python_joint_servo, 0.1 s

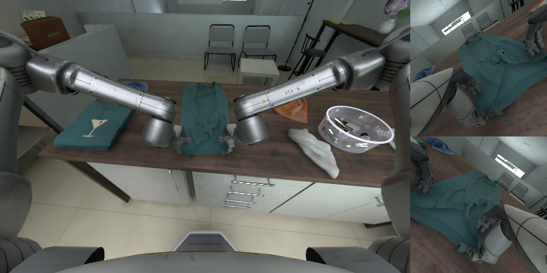R joints 97 52 -102 126 -133 62 -73, 514 -97 885, -1 8 -100, 100 8 0, 49, tips 13 18 134, 25 84 135, 7 84 135, -11 84 131. L joints 94 53 -100 127 -133 67 -71, 507 104 884, 0 -8 -100, -100 2 0, 50, tips 13 -18 134, 25 -84 136, 7 -84 135, -11 -84 131. Torso joints 682. Base. Head 0 49. Camera 134 0 1377, 66 0 -75, 0 -100 0
right.servo_j([1.684, 0.916, -1.788, 2.195, -2.324, 1.089, -1.272])
right.gripper.move(0.049)
right.move_thumb(0.013, 0.018, 0.134)
right.move_index(0.025, 0.084, 0.135)
right.move_middle(0.007, 0.084, 0.135)
right.move_ring(-0.011, 0.084, 0.131)
left.servo_j([1.646, 0.925, -1.745, 2.224, -2.328, 1.173, -1.232])
left.gripper.move(0.050)
left.move_thumb(0.013, -0.018, 0.134)
left.move_index(0.025, -0.084, 0.136)
left.move_middle(0.007, -0.084, 0.135)
left.move_ring(-0.011, -0.084, 0.131)
torso.move(0.682)
base.move(0.000, 0.000, 0.000)
head.move(0.001, 0.849)

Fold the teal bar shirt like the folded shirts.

right.servo_j([1.651, 0.899, -1.798, 2.186, -2.371, 1.093, -1.251])
right.move_thumb(0.014, 0.018, 0.134)
right.move_ring(-0.011, 0.085, 0.131)
left.servo_j([1.612, 0.909, -1.755, 2.214, -2.372, 1.174, -1.214])
left.move_thumb(0.014, -0.018, 0.134)
left.move_ring(-0.011, -0.085, 0.131)
head.move(0.002, 0.849)
